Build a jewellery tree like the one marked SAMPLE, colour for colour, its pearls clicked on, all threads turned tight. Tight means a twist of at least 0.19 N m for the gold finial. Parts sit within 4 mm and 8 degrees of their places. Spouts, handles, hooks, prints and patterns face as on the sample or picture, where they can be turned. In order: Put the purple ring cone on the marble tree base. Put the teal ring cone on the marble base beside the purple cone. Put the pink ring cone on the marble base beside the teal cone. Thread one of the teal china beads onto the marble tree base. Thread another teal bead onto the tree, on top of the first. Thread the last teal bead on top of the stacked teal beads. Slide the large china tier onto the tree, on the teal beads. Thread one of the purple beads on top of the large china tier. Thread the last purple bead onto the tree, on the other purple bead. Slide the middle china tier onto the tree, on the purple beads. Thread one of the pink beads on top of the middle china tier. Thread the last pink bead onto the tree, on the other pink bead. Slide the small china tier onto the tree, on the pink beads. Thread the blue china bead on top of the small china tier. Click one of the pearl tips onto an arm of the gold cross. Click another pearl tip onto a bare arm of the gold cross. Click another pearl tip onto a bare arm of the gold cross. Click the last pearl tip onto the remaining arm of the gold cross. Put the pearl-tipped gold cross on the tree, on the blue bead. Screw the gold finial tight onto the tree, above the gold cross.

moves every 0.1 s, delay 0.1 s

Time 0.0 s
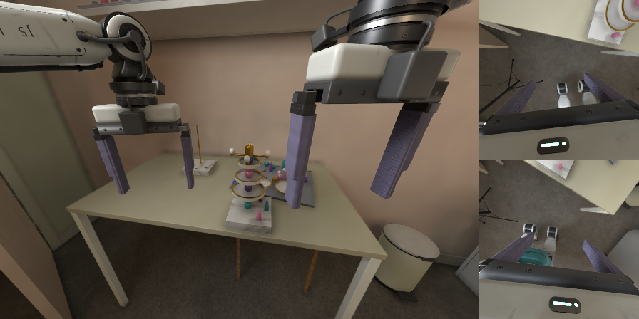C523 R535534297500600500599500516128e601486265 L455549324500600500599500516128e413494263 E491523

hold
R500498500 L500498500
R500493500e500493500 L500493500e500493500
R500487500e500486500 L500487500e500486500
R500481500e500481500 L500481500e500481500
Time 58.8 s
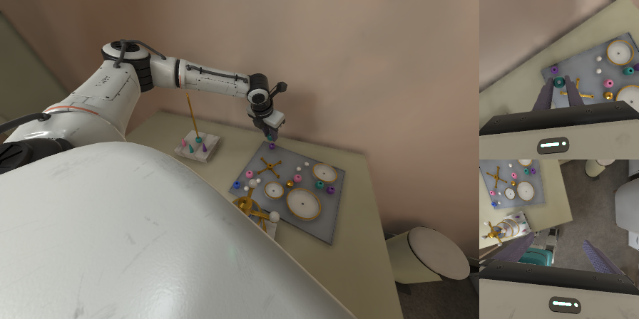C548 R578524244500600500572500430128e591476173 L528607380531590532572500431030e433531343 E545549

L456470510500496500500
L456471510500496500500
L456471509499495501500
L456471510499495501500
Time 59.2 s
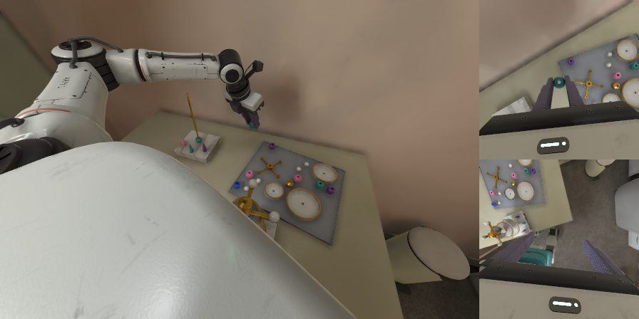C548 R578524244500600500572500430128e591476173 L511595384529590534576500435030e420530338 E545549

L457471510500496500500
L457471510500496500500
L456471510500495501500
L456471510500495501500
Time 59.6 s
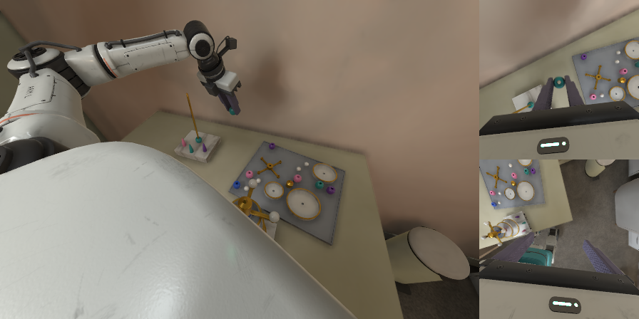C548 R578524244500600500572500430128e591476173 L489581388526590535580500441030e405532329 E545549

L456472510500495500500
L454475511500495500500
L453478511500495501500
L453485510500495501500
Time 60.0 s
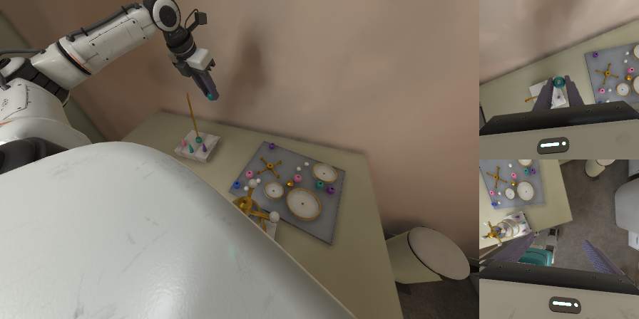C548 R578524244500600500572500430128e591476173 L472570392524590537584499446030e399534324 E545549

Re500500499 L456491510500495500500e489510488
L466497508e493511491
L478501506501498501500e495506494
L489502503
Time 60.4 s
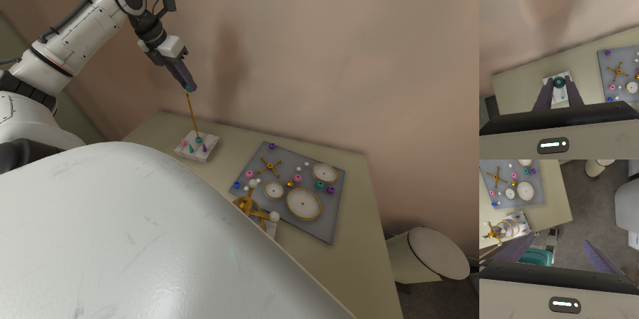C548 R578524244500600500572500430128e591476173 L454566396522590538587499451030e395538319 E545549

hold
hold
hold
L501503500
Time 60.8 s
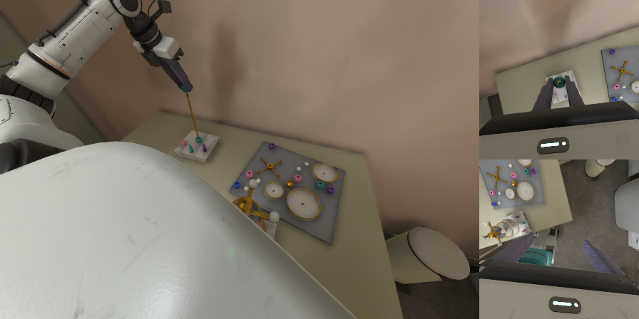C548 R578525244500600500572500430128e591476173 L451566397521590539588501452030e394538318 E545549

L501506500
L500511500
L500517500
L500527499
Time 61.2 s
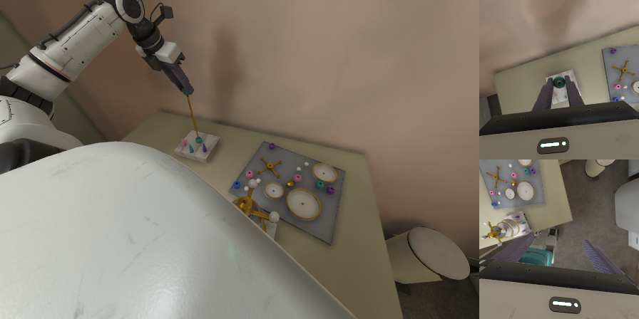C548 R578525244500600500572500430128e591476173 L451571397520590539588501452030e393539317 E545549

L500536500
L500543500
L500547500
L500549500e497505495
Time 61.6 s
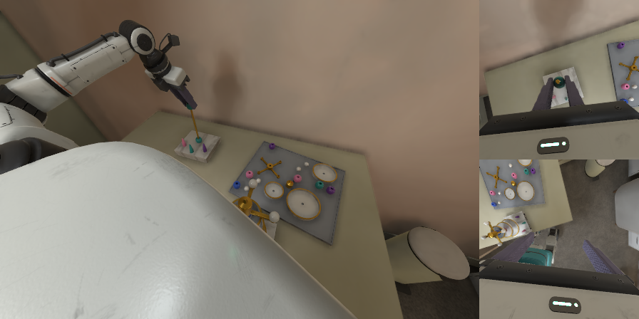C548 R578525244500600500572500430128e591476173 L451587397521590539588501452030e391540313 E545549

L500548500e498506496
L500547500500500499504
L500546500
L500541499
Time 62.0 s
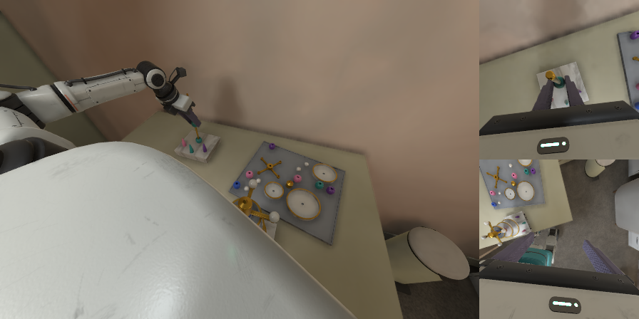C548 R578525244500600500572500430128e591476173 L451609397521590539588500452030e390542312 E545549

L500533499
L500524500
L499516500500500501510
L500509500
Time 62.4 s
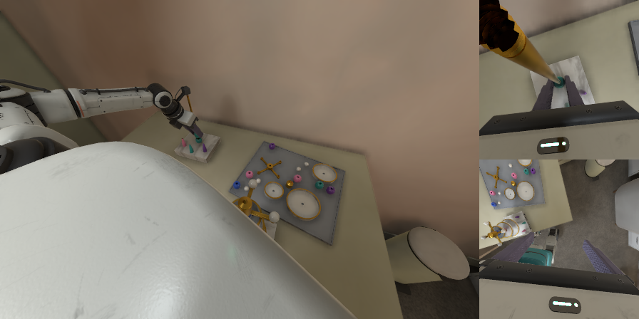C548 R578525244500600500572500430128e591476173 L451622397521590539588500452039e391540314 E545549

L500504500
hold
hold
L497494495
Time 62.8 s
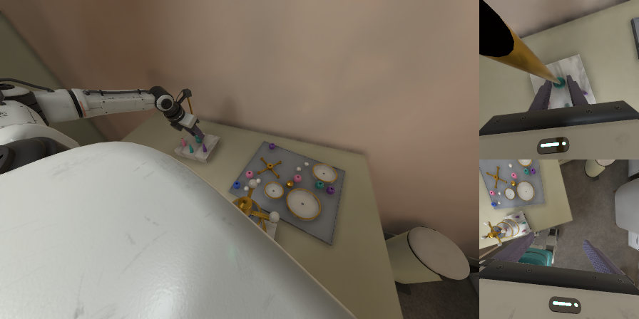C548 R578525244500600500572500430128e591476173 L451624397521590539588501452040e392540315 E545549

L495486488
L501478478500502500500
L510475471499505500500e488508480
L527483470499507500500e496505493
